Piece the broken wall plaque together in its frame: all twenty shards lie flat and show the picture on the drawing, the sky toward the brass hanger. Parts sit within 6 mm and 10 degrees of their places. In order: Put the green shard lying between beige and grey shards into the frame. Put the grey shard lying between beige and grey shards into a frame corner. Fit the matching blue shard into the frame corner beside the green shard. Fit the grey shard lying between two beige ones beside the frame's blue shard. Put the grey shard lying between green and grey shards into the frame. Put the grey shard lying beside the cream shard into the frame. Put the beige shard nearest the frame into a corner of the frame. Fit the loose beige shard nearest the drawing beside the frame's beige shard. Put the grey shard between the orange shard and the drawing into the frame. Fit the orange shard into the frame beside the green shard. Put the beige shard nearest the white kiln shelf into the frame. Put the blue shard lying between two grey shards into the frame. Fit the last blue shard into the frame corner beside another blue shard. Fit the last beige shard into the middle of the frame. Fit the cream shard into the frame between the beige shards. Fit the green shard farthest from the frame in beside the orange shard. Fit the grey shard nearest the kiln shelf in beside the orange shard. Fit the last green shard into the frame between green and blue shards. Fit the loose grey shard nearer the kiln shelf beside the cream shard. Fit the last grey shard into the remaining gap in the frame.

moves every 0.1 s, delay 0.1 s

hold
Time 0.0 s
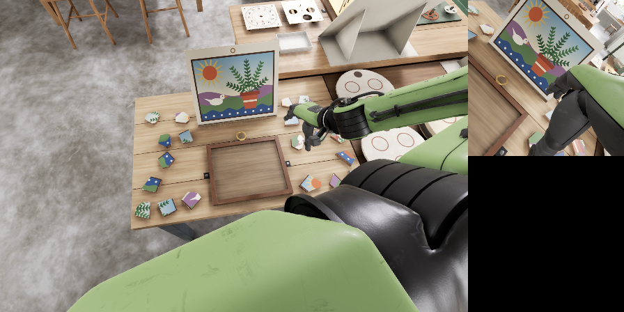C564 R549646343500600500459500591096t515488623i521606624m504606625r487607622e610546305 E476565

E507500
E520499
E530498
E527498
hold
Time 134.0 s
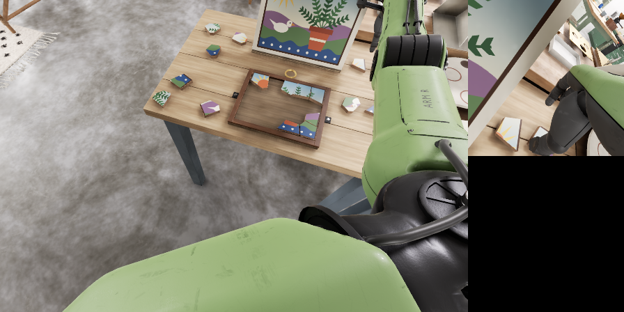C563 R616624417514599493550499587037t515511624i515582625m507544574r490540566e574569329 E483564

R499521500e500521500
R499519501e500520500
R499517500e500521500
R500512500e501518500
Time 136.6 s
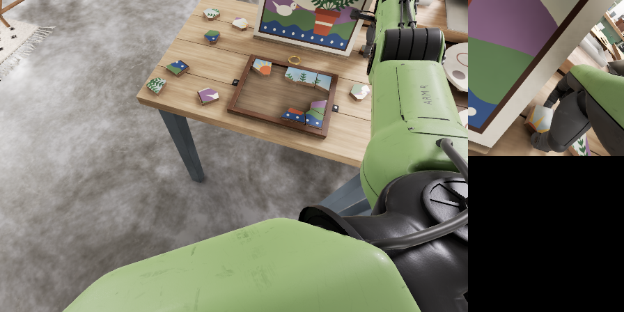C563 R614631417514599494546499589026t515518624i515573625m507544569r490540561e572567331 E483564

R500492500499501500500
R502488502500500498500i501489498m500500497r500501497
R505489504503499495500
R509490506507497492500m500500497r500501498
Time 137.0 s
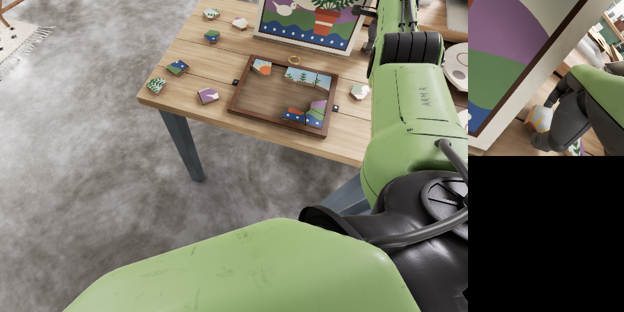C563 R614628418516599494546498589026t515518624i515573625m507544566r490541558e572568330 E483564

R510492506509495489500
R510492504512493485500m500501498r500501499
R509492499515489482500
R506492492516484480500
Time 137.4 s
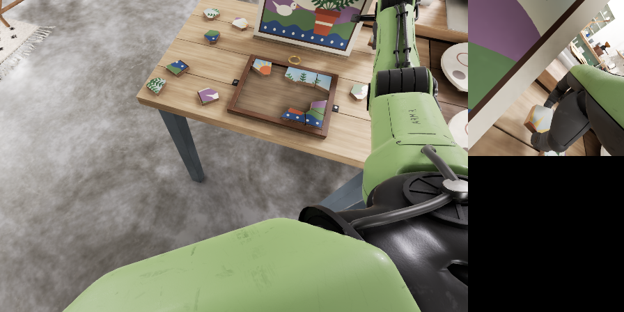C563 R619624420533594510537478590026t515518624i515573625m507545563r490542556e576581323 E483564

R502492485516479478500r499501499
R497493479514475478500
R491493476512473480500
R484494473508470482500
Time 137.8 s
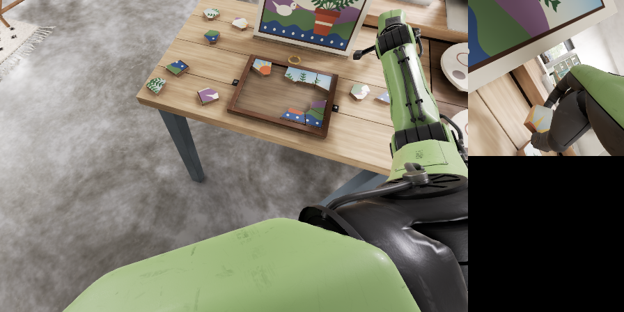C563 R620620415551575542497453588026t515518624i515573625m507545563r489543556e591595302 E483564

R479495471505469483500
R475497469501467484500
R472498469498466485500
R471499469495466486500
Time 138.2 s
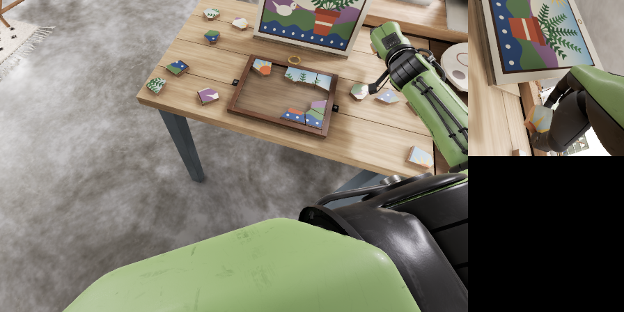C563 R611618404543560568449455573026t516518624i515573625m507545563r489543555e608588284 E483564

R469500469493466487500
R468500470490467489500
R467500470488467489500
R467500470487467489500
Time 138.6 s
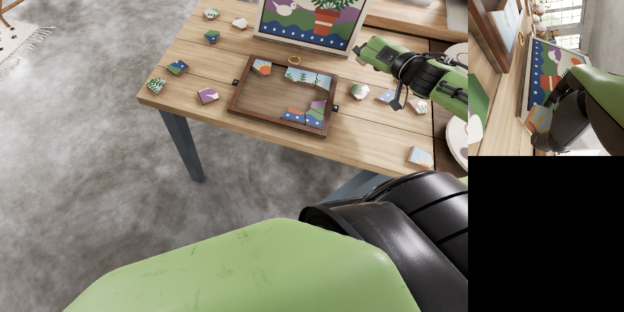C563 R596618392518562576413474543026t516518624i515573625m507545563r489543555e619568280 E483564

R466501471485468490500
R466500472484469490500
R466500473483470489500
R465499473482470488500
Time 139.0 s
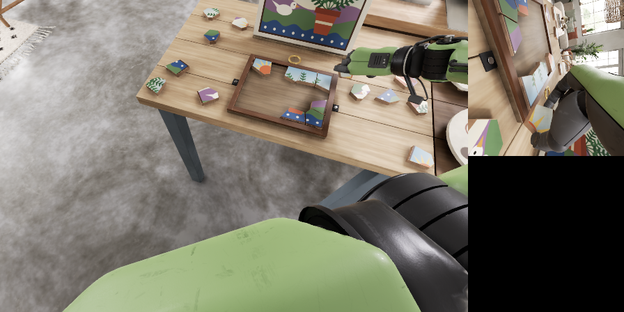C563 R581620379496576565400493502026t516518624i515573625m507545563r489543555e618545289 E483564

R464498474481471488500
R463498476482472487500
R462498477483473487500
R465498480485475487500
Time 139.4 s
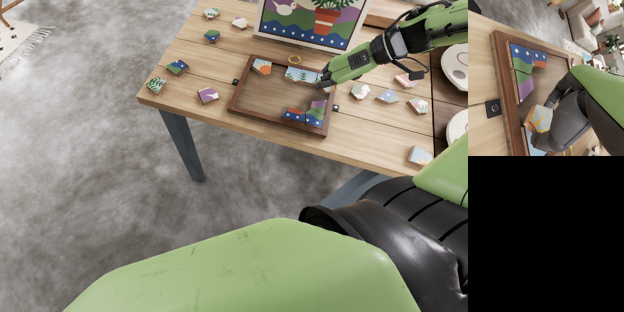C563 R565621367489591539408505462026t516518624i515573625m507545563r489543555e604526307 E483564

R472499484488480489500
R477500487490485492500
R481500489492488494500
R487500492495492495500
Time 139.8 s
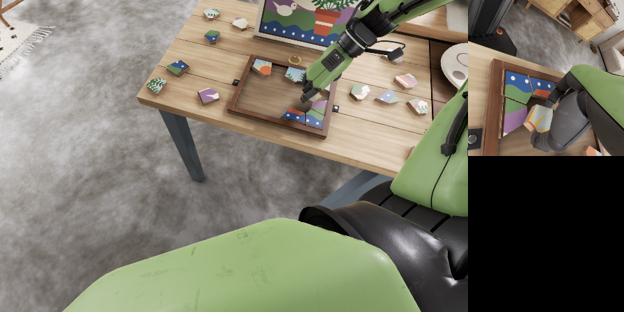C563 R554621359495598520423509437026t516518624i515573625m507545563r489543555e584517322 E483564

R494499496498496497500
hold
R501500500500500501500
hold
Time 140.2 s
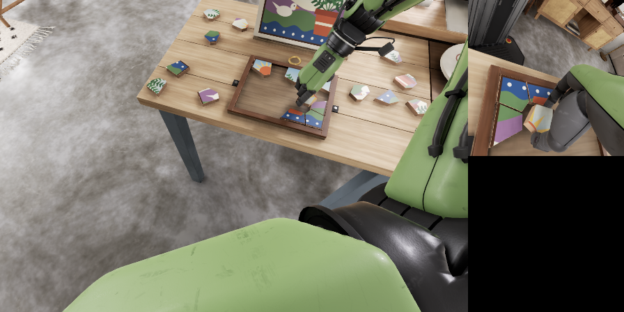C563 R551622358497599517427510433026t516518624i515573625m507545563r489543555e578516325 E483564

B504500505
B515500519
R498500501 B529501539
B539502556
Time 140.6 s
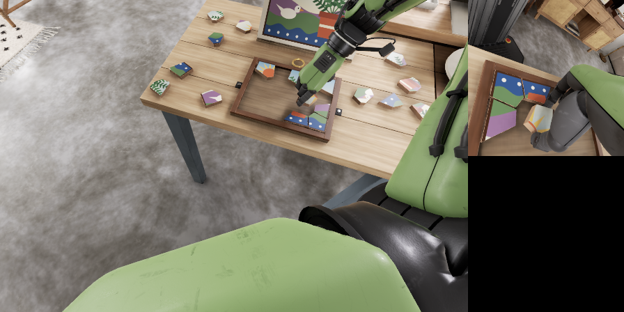C563 R551621358496598518426509433026t516518624i515573625m507545563r489543555e579516324 E483564

B543503561
B539502554
B529501538
R501498497 B513501518
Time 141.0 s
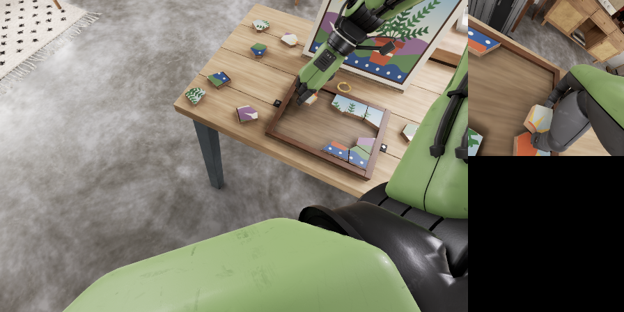C564 R551622357497599516427509433026t516518624i515573625m507545563r489543555e579516324 E483564

hold
hold
R501499499
hold
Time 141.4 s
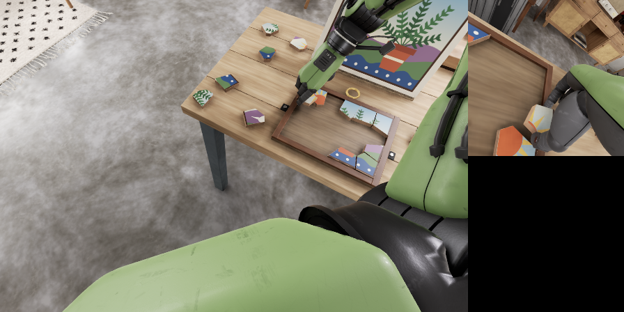C563 R551621358496598517426509433026t516518624i515573625m507545563r489543555e578516326 E483564

hold
hold
hold
Rt499511499
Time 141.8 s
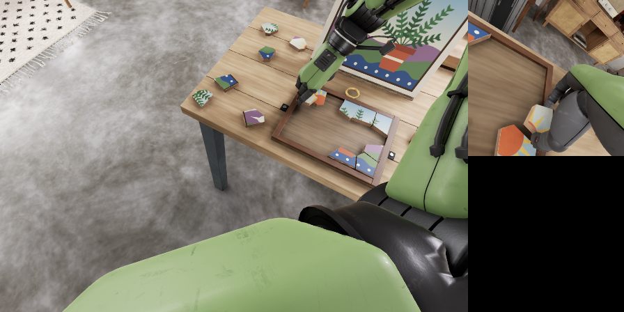C563 R551621358496598517426509433026t516518624i515573625m507545563r489543555e578516325 E483564

hold
hold
R501503496500499501500
R502506493499498502500
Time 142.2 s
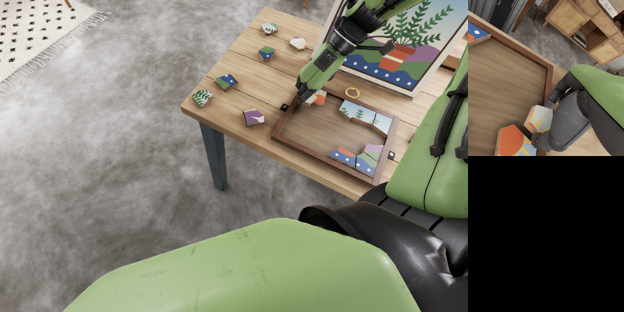C563 R551621358496598517427509433026t514518624i515573625m507545563r489543555e578516325 E483564

R501507495
R500505498500499500500
R499504499501500499500
R500503499t501512498
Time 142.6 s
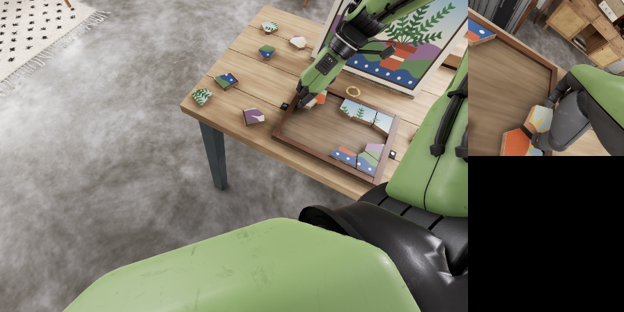C563 R552623356495599516428507431026t514518624i515573625m507545563r489543555e579517325 E483564

R500503499501500499500
R500504500501500499500
hold
R499501501
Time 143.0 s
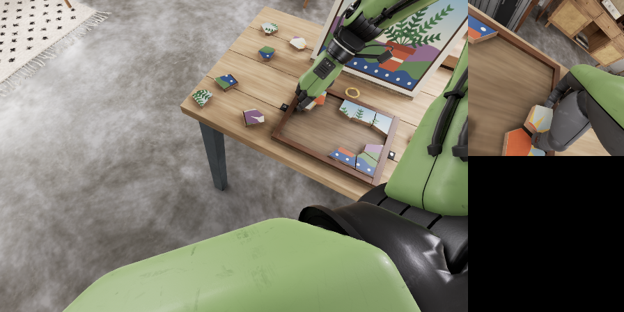C563 R552625356496598518428509432026t514518624i515573625m507545563r489543555e579518325 E483564

R499499501501500499500
R499500502
hold
hold
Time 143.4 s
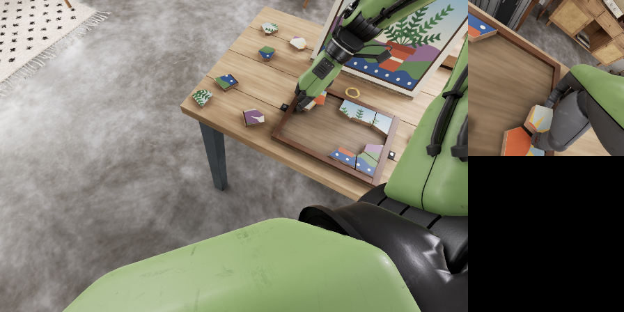C563 R552625356497598518428511432026t514518624i515573625m507545563r489543555e578518326 E483564

hold
Rt502511498
hold
R500501500501501500500
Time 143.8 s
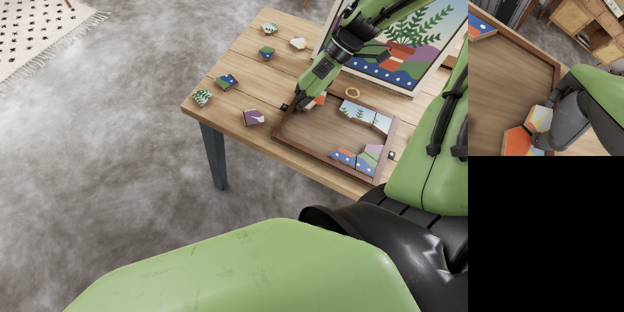C563 R552625356497598518428511432026t515518624i515573625m507545563r489543555e578518326 E483564

R501502500
R501502500501501500500
R500502501501501499500
R500502501501501499500
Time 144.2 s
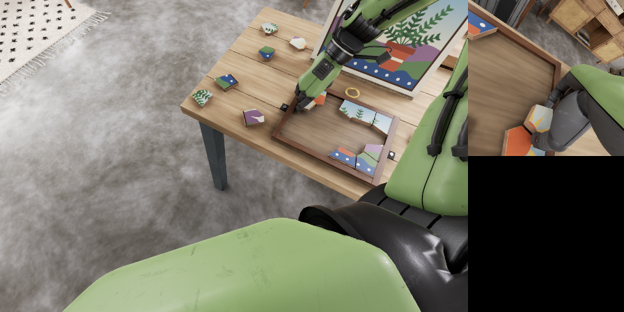C563 R552626357498598520427512433026t515518624i515573625m507545563r489543555e578518326 E483564

Rt500508499i500491499
R501502500t500503500i500497500
Rt500499500i500501500
Rt500498500i500502500
